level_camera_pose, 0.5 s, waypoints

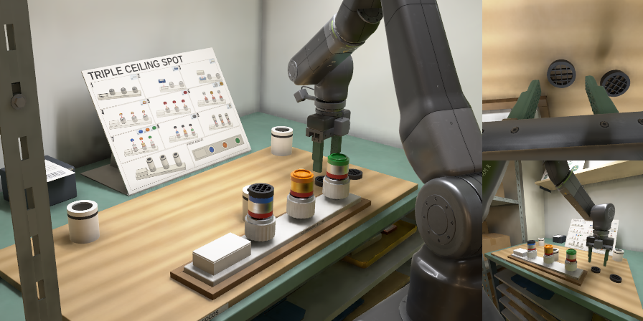R 204 507 1311, 0 100 -1, 66 0 75, 59. Base. Camera 574, 1 36 93, 100 -1 0
R551627578500600499566500575059 B500500500

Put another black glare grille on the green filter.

R551636578500600500567500575059
